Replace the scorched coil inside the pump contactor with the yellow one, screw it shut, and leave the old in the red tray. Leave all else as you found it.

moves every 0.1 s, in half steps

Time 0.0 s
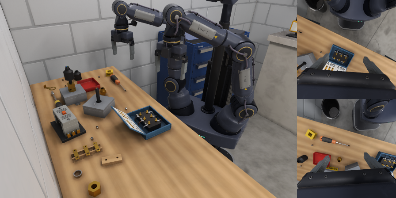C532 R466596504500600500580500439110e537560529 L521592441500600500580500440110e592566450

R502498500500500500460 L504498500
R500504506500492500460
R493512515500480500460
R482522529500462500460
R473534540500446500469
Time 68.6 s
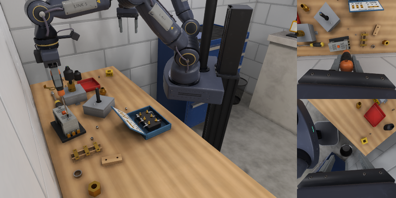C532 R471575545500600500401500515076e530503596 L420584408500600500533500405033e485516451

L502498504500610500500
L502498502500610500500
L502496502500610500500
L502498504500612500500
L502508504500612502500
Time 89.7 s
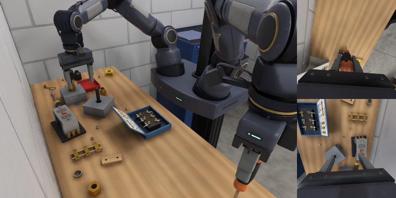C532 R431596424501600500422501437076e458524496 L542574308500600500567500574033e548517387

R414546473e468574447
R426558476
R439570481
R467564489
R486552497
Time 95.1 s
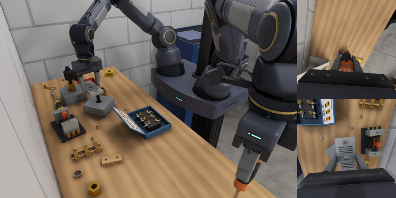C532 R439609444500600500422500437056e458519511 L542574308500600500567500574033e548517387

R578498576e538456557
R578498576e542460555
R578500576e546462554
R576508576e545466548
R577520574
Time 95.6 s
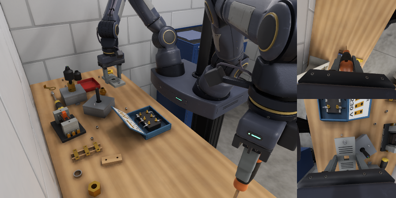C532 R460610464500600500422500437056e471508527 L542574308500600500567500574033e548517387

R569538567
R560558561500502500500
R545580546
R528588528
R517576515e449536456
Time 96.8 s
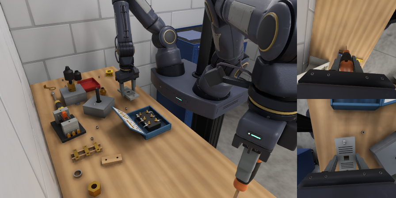C532 R473635477500600500422500438056e465512520 L542574308500600500567500574033e548517387

hold
R500498500
hold
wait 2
R502518502
R502536502
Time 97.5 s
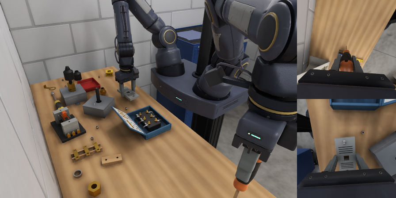C532 R473637477500600500422500438056e464513519 L542574308500600500567500574033e548517387

R500540502
R500534502
R502520502
R502508502500500500512
hold
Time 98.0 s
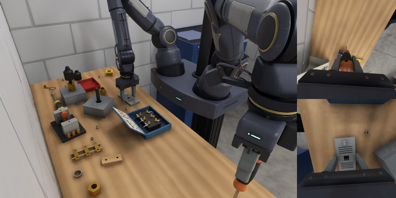C532 R473644477500600500422500438056e460517513 L542574308500600500567500574033e548517387

hold
hold
hold
hold
hold
hold
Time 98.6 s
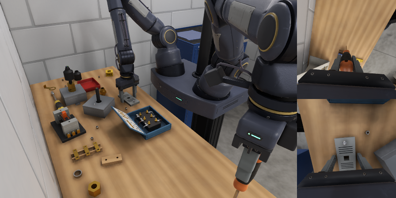C532 R473645477500600500422500438068e460517512 L542574308500600500567500574033e548517387

R502472502
R500444500
R496418498
R490400493e555456572
R479400482e548466558
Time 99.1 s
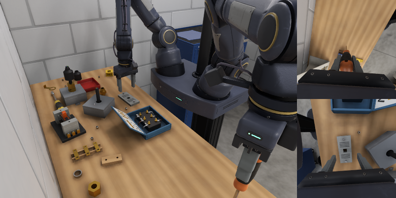C532 R471625475500600500422500438068e469508525 L542574308500600500567500574033e548517387

R468406469500500500476e535478537
R453422452 L500498502
R438440441
R427460432
R425476428
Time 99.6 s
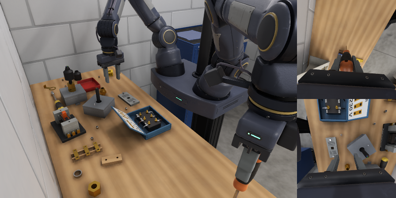C532 R455608460500600500422500438044e471507526 L542574308500600500567500574033e548517387

R423486426
R423492428e450546446
R421494426
R423494426
R423494428
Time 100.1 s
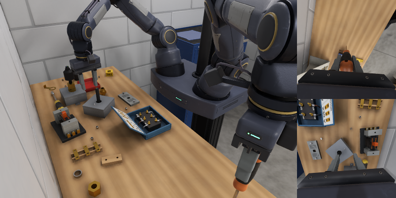C532 R434606439500600500422501438044e459519511 L542574308500600500567500574033e548517387

R425494428
R427494430e473562428
R431498435
R438516443
R451534454
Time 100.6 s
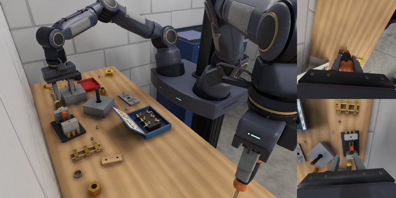C532 R415608421500600501422501438044e453535491 L542574308500600500567500574033e548517387

R468546471
R485544489498498502500
R494528500
R500510504
R502500502
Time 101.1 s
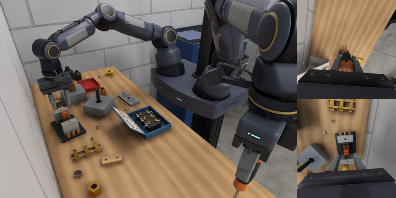C532 R412616418500600500422500437044e451543485 L542574308500600500567500574033e548517387

hold
hold
hold
R502520502
R502542502
R500556502
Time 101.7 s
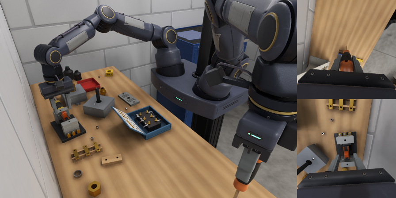C532 R412622418500600500422500437044e451545485 L542574308500600500567500574033e548517387

R500556502
R502548504
R502534504
R502518502
hold
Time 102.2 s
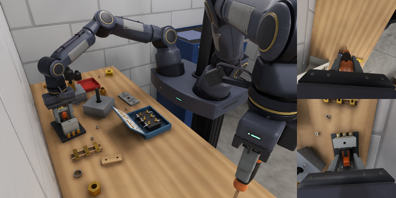C532 R412632418500600500422500437044e449550484 L542574308500600500567500574033e548517387

hold
R500498502500500500471
hold
R502498502
Re496510502
hold
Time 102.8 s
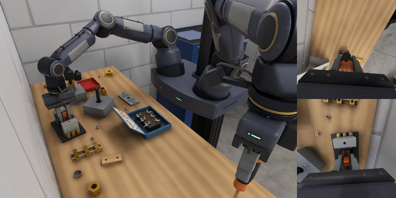C532 R412632418500600500422500437024e449550484 L542574308500600500567500574033e548517387

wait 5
R502496502
hold
hold
hold
R502480504
R502462504
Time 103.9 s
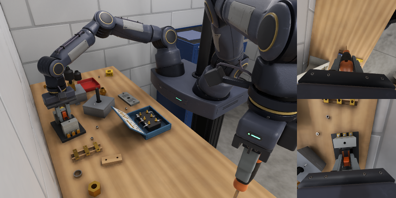C532 R412631418500600500422500437024e449550484 L542574308500600500567500574033e548517387

R502448502
R500438502
R503426508
R507420515
R518436533
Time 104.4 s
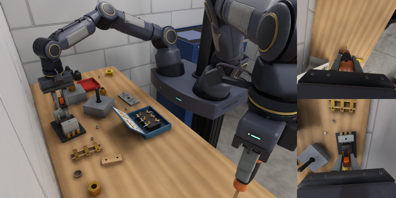C532 R413613419500600500422500437024e452541487 L542574308500600500567500574033e548517387

R528462556
R538480579e500446580
R545492592
R549498600
R550498602
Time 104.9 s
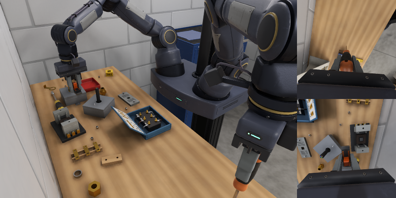C532 R423608440499600500422499437024e455524508 L542574308500600500567500574033e548517387

R550498602
R550498604e534456581
R552498602e540460577
R551498600
R551498600
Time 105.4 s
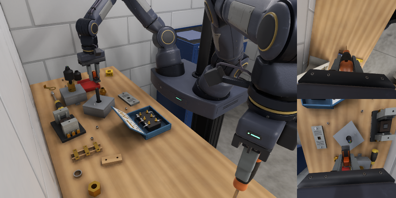C532 R437608467499600499422499437024e466511530 L542574308500600500567500574033e548517387

R550500602
R550508602
R551520600
R545540588
R538562577
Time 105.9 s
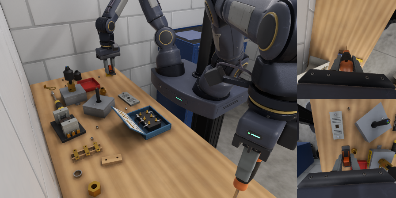C532 R450613494500600500422499437024e484502542 L542574308500600500567500574033e548517387

R528582558e469520510
R517590539
R510580521
R507560509
R504528502500502500500
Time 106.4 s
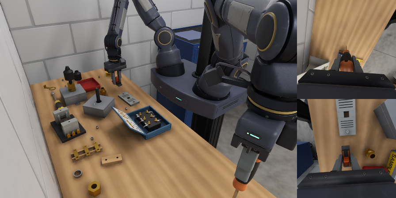C532 R455635503500600500422500437024e471510541 L542574308500600500567500574033e548517387

hold
R500498502
hold
hold
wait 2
R500500500
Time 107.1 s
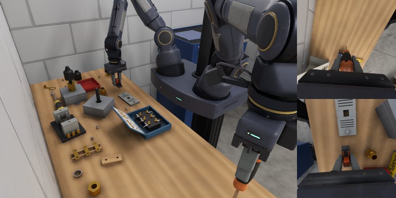C532 R455636503500600500422500438024e470511541 L542574308500600500567500574033e548517387

hold
hold
hold
R504514502
R504530500
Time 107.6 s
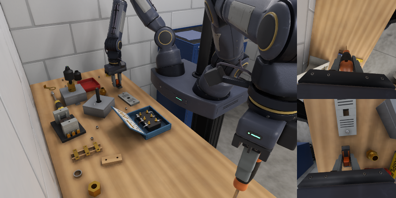C532 R455639503500600500422500438024e469511540 L542574308500600500567500574033e548517387

R502532500
R500526500
R502516500
R502506500500498502512
hold
